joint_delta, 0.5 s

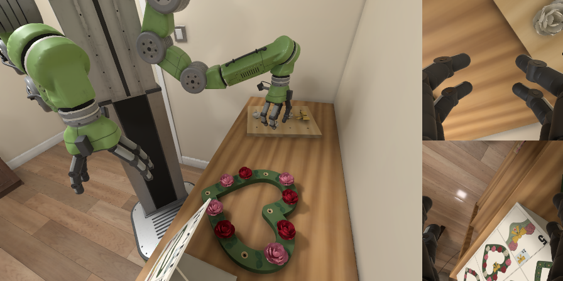R joints -16 -45 95 68 107 163 51, 387 -106 209, 0 0 -100, 31 95 0, 126, tips 18 -74 147, 18 74 147, -18 74 147, -18 -74 147. L joints 51 -29 66 73 57 -143 -72, 302 464 110, 1 -1 -100, -21 98 -1, 48, tips 19 32 146, 18 -32 146, -18 -32 147, -18 32 147. Torso joints 742. Base. Camera 773 -41 512, -73 34 -58, 48 87 -8

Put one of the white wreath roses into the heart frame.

R500497509495495505495500 L652551483470497496481501t500500500i500500500m500499499r500500500 T497
